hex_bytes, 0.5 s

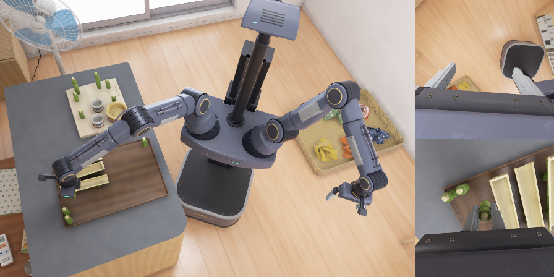R -403 1398 514, -11 99 -2, -13 0 99, 21. L 688 1235 460, 0 100 0, -96 0 28, 110. Camera 1509, 10 86 50, 99 -12 0

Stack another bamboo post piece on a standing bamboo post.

874DCB70F7CE7F6A6DFFF800800800800800800000
